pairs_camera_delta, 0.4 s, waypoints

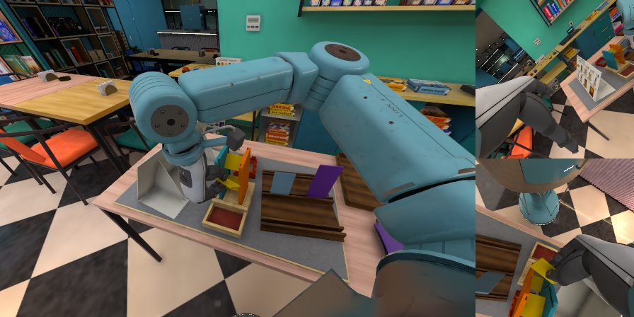R -38 54 378, 43 8 90, -40 91 11, 1, tips 15 39 124, 20 54 125, 5 55 125. L -575 -72 96, 7 68 73, -29 71 -64, 96, tips 15 12 123, 21 -106 124, 4 -106 125. Base. Head -28 42. Camera 1315, 0 -74 -67

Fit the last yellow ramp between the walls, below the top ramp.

R: position x=-3 y=+16 z=+55 rotation rx=+3.6 ry=-11.8 rz=-12.5 grip=-1 thumb thumb_x=+2 thumb_y=+8 thumb_z=-3 index index_x=+0 index_y=-8 index_z=-3 middle middle_x=+0 middle_y=-4 middle_z=-2 | L: position x=+0 y=+0 z=+0
